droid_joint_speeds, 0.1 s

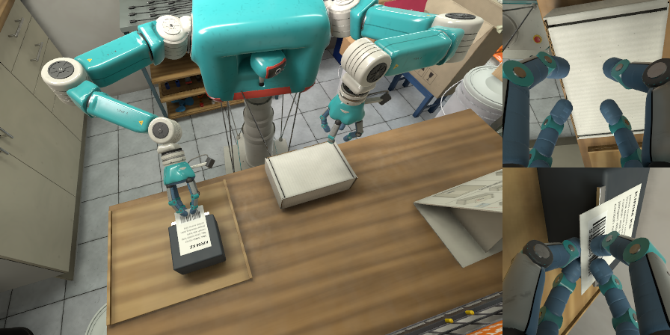R joints 72 76 -75 123 30 -53 124, 562 -269 886, 81 13 -57, 51 -63 58, 11, tips 0 -11 124, 14 0 123, 0 14 123, -11 0 124. L joints 97 53 -67 104 104 -98 -61, 437 153 970, 0 1 -100, 70 71 1, 40, tips 0 27 123, 27 0 123, 0 -26 123, -26 0 123. Torso joints 335. Base. Camera 830 -116 1488, -53 4 -85, 13 99 -4

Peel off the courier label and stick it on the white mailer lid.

[0.00, 0.00, 0.00, 0.00, 0.00, 0.00, 0.00, 1.00, 0.000, -0.023, -0.001, 0.000, 0.000, 0.000, 0.000, 0.017, -0.003, 0.016, 0.000, 0.005, 0.00, 0.00, 0.00, 0.00, 0.00, 0.00, 0.00, 0.68, 0.000, 0.000, 0.000, 0.000, 0.000, 0.000, 0.000, 0.000, 0.000, 0.000, 0.000, 0.000, 0.000, 0.000, 0.000, 0.00]
